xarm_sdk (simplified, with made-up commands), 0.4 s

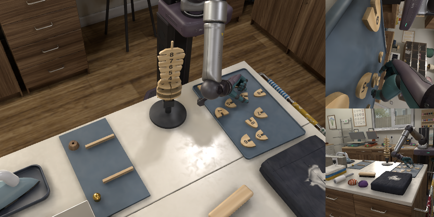R 527 -58 902, 46 67 -59, -82 57 0, 35, tips 15 12 124, 15 81 125, 6 43 75, -10 40 67, -21 39 60. Base. Camera 1198 -876 1950, -56 35 -75, 51 86 1
arm.set_servo_cartesian([527.0, -57.6, 902.5, 179.5, 54.1, -125.1])
arm.set_gripper_position(308)
arm.move_thumb(15.3, 12.5, 124.4)
arm.move_index(15.2, 81.1, 125.3)
arm.move_middle(6.1, 43.4, 74.7)
arm.move_ring(-9.8, 40.1, 66.6)
arm.move_little(-21.5, 39.2, 59.8)
base.move(0.0, 0.0, 0.0)

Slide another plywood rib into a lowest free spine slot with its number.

arm.set_servo_cartesian([526.6, -57.4, 891.6, 179.8, 53.9, -126.0])
arm.set_gripper_position(310)
arm.move_thumb(15.3, 12.3, 124.3)
arm.move_index(15.3, 81.3, 125.3)
arm.move_middle(6.1, 43.4, 74.1)
arm.move_ring(-9.9, 40.6, 65.9)
arm.move_little(-21.2, 39.2, 60.1)
base.move(0.1, -0.2, 0.0)
